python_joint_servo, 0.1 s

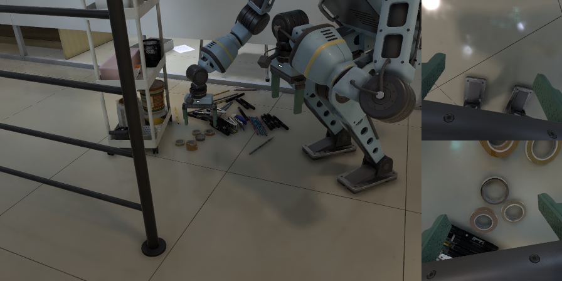R joints 47 34 -24 67 37 -58 -54, 425 -416 79, -1 1 -100, 87 -50 -1, 110. L joints 65 27 -64 135 31 -115 78, 336 99 363, 0 0 -100, 0 -100 0, 110. Torso joints 24. Camera 866 964 812, -29 -82 -49, -93 35 -4
right.servo_j([0.825, 0.590, -0.410, 1.175, 0.653, -1.017, -0.948])
right.gripper.move(0.110)
left.servo_j([1.143, 0.470, -1.110, 2.358, 0.544, -2.008, 1.359])
left.gripper.move(0.110)
torso.move(0.024)

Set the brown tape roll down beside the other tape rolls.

right.servo_j([0.828, 0.586, -0.411, 1.165, 0.652, -1.012, -0.951])
